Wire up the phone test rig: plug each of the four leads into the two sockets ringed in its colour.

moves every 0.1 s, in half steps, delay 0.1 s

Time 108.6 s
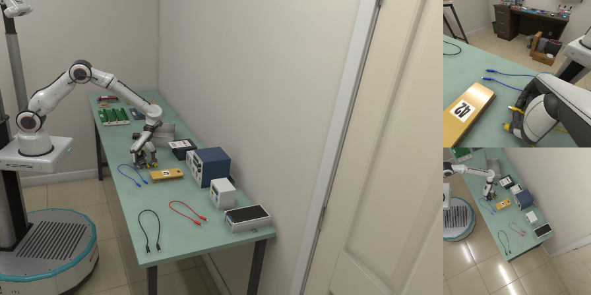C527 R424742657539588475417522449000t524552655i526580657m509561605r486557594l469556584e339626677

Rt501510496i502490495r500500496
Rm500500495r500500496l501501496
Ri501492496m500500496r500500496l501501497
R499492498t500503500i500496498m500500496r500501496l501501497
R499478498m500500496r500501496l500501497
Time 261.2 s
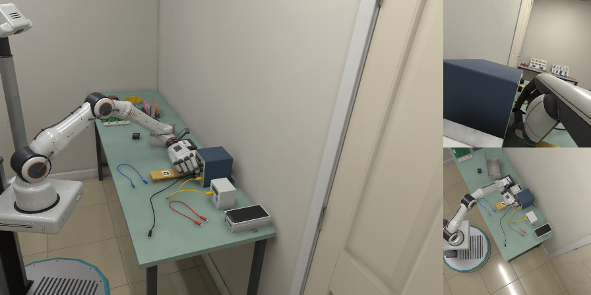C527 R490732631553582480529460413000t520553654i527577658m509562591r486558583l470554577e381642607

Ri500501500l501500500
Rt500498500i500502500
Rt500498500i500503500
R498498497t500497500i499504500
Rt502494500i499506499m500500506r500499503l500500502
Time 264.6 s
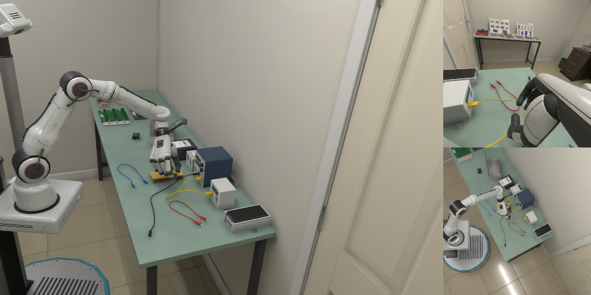C527 R467715596543590491477501403011t524543655i525589657m509561605r486557594l470556585e368613581

R478498428498538501500
R478500428498538501500
R478500428498538501500
R478500428498538501500
R479500430498538501500
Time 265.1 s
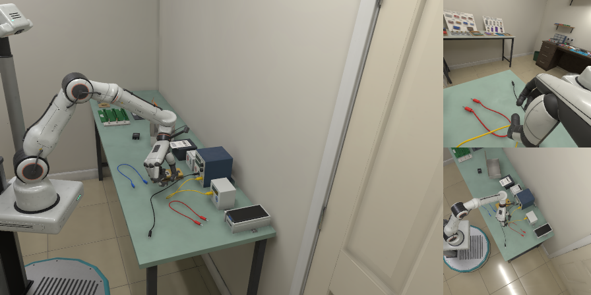C527 R460715576536590477445501417011t524543655i525589657m509561605r486557594l470556585e371613576

R479506430498538501500
R479512430499538503500
R479518432499538503500
R480522434498536501500
R481530436498536501500
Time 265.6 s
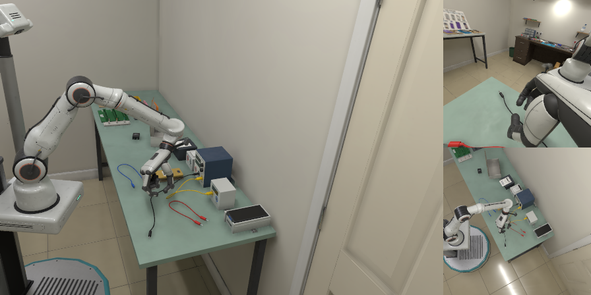C527 R454718557525591466419500442011t524543655i525589657m509561605r486557594l470556585e376615570

R481532440500534500500
R483530446500532500500
R483526454500528500500
R487522463500522500500
R491514472500516500500
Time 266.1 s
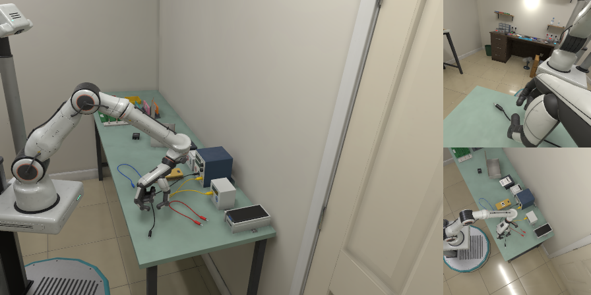C527 R449726542513591460405500469011t524543655i525589657m509561605r486557594l470556585e384619564

R493508483501510502500
R496504491
R498500497500502500500
hold
hold
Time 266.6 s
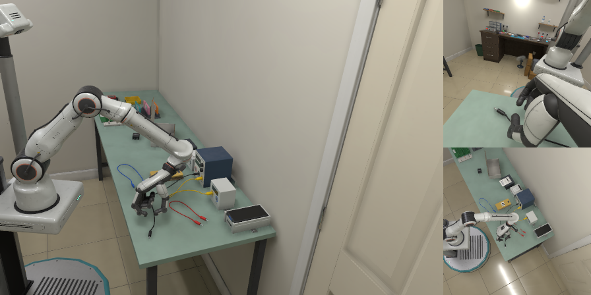C527 R448729538509591459402499478011t524543655i525589657m509561605r486557594l470556585e386620562

hold
hold
hold
R499500498
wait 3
R499508488500502500500
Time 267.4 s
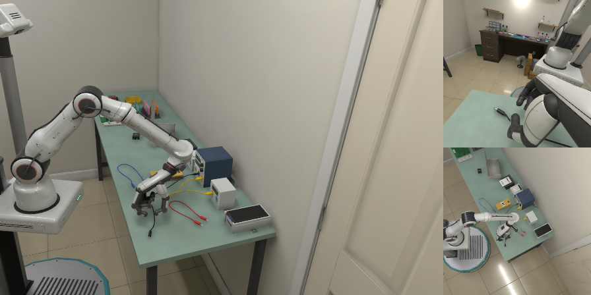C527 R448729538509591459402499478011t524543655i525589657m509561605r486557594l470556585e386621562

R500518476500508500500
R503532457501514497500
R505540446501516497500
R503546454502514499500
R501542470502508499500
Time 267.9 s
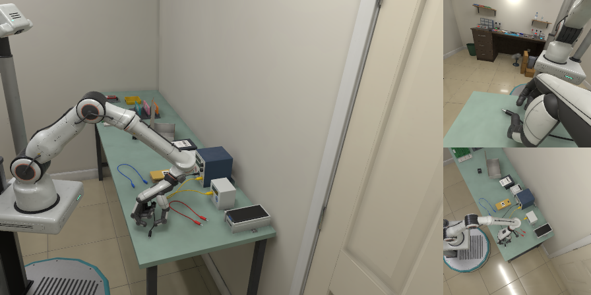C527 R449737528505591458401500488011t524543655i525589657m509561605r486557594l470556585e391624558

R498530487
R498518497
R497508499
hold
R497502499500500500500i499500500
hold
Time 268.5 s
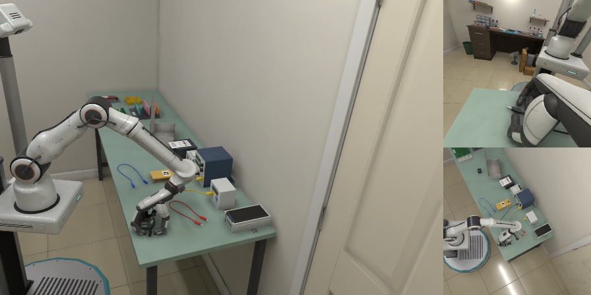C527 R449743526504591458400501491010t525543654i525589656m509561605r486557594l470556585e394628556

Rt500505500i500497500
Ri501495500
hold
Rt499503500i500495500
R497502499i500495500
hold
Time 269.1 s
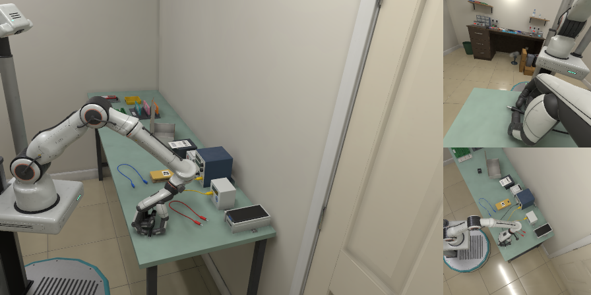C527 R449743526504591458400501491002t525549654i526583656m509561605r486557594l470556585e394628556

Rt499503500i500495500
Ri500495500
Rt499503500
Rt500503499i501497498m500501500r500500499l500500499
Rt501512494i502489493m500501497r500501496l500501497
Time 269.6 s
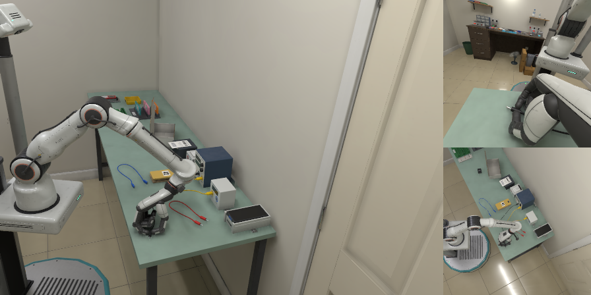C527 R449743526504591458400501491000t525551654i526579657m509561605r486557594l470556585e394628556

Rt502520490i504481488m500500495r500500496l501501496
R497502499t503521489i505480487r500500496l501501496
Rt503522489i504479488m500500495r500500496l501501496
Rm500500496r500500496
Rm500500496r500501496l501501497
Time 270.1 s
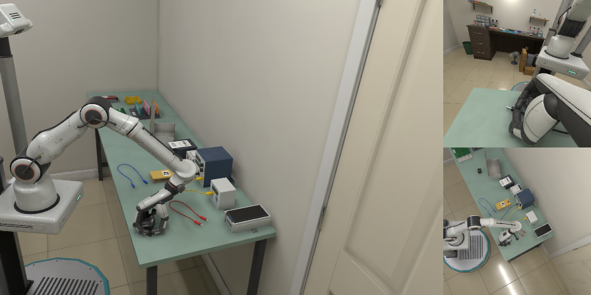C527 R449743526505591458400501491000t525552654i527577656m509562598r486557587l470557579e394628556

R497504499i504479487m500500496r499501496l500501497
hold
Rm500500496r499501496l500501497
Rm500501496l500501497
hold
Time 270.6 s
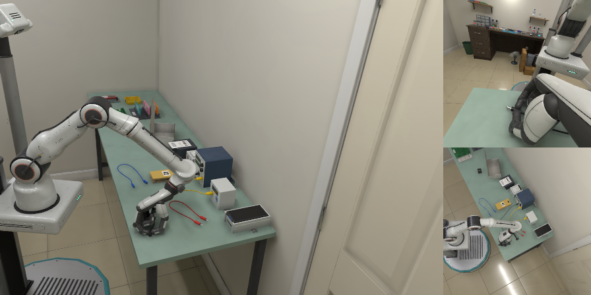C527 R449743526505591458400501491000t525553654i526577656m509562592r486558582l469559575e394628556

Rm500502498r500502498l500500498
hold
Rm500501499l502497502
hold
Rl502498503
Rl502498503
Rl502498503
Rl502498502
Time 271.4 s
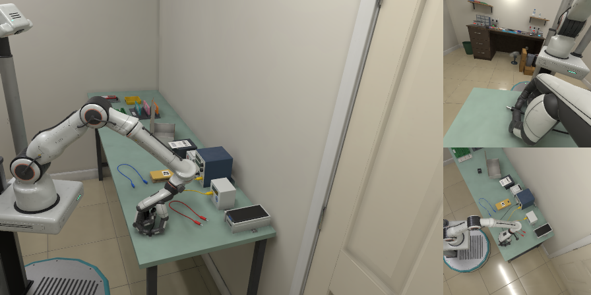C527 R449743526505591458400501491000t525553654i526577656m509564589r486560580l470555576e394628556

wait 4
R496490498
R496474501
R498454511500492500500
R500440524500486500500
R501432540498476501500
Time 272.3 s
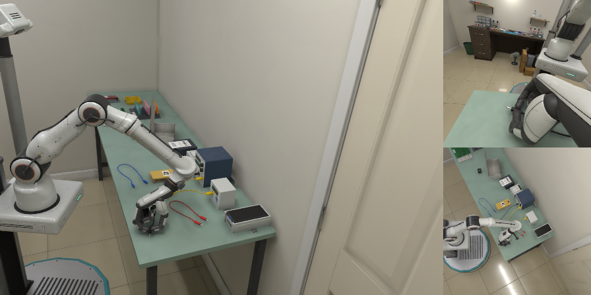C527 R449738527505591459401501488000t525553654i526577656m509564589r486560580l471554576e392625556

R500432553498470501500
R500438565500466500500
R501448567500464500500
R503460573498464501500
R503472580498464501500
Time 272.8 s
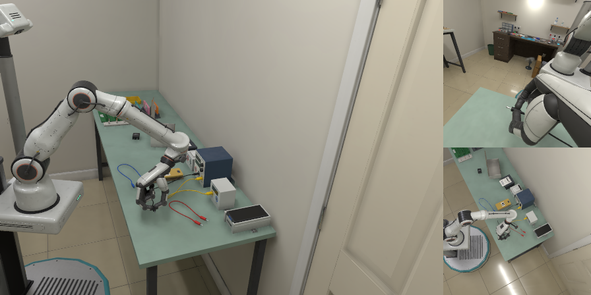C527 R450722542517591462408501461000t525553654i526577656m509564589r486560580l471554576e380616564

R503484583499466498500
R503492587499464498500
R503498587500464500500
R503500587503464501500
R503498590503464501500
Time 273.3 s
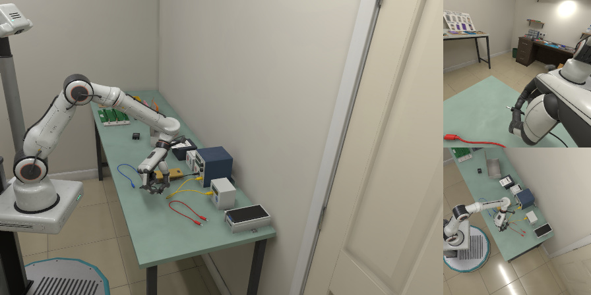C527 R452718565529590468426500432000t525553654i526577656m509564589r486560580l471554576e373613573

R503498587502466499500
R504498589502464499500
R502498585502464499500
R504498584502464499500
R505498586502464499500
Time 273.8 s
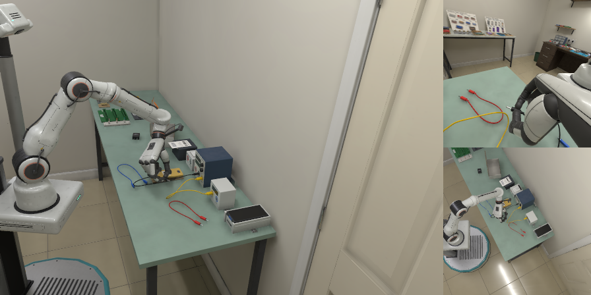C527 R454718591538590480453500412000t525553654i526577656m509564589r486560580l471554576e368614582

R505498586502464499500
R505498586503464501500
R504500589503462501500
R505502586502462499500
R505508586502462499500
